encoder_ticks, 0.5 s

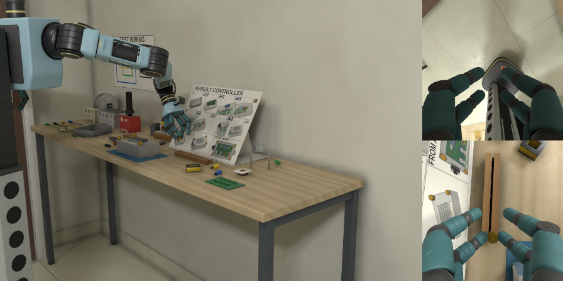R joints 72 40 -94 75 63 -95 -125, 502 -347 93, -15 -46 -87, -96 29 0, 27, tips 19 -22 131, 19 22 131, -19 14 130, -19 -14 130. L joints 108 107 -119 135 -102 85 -24, 301 378 181, 0 0 -100, 58 -82 0, 21, tips 18 19 131, 19 -19 131, -19 -19 131, -19 19 131. Torso joints 814. Base. Camera -1021 -1377 461, 84 49 -21, 50 -86 -1
2862,2508,982,2897,2768,964,631,27,19,-22,131,19,22,131,-19,14,130,-19,-14,130,3279,3260,693,3587,885,3020,1773,21,18,19,131,19,-19,131,-19,-19,131,-19,19,131,814,0,0,2048

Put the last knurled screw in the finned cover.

2896,2513,945,3218,2707,989,534,28,19,-22,131,19,22,131,-19,-2,123,-19,3,122,3278,3259,690,3585,883,3017,1774,21,18,19,131,19,-19,131,-19,-19,131,-19,18,131,815,0,0,2048
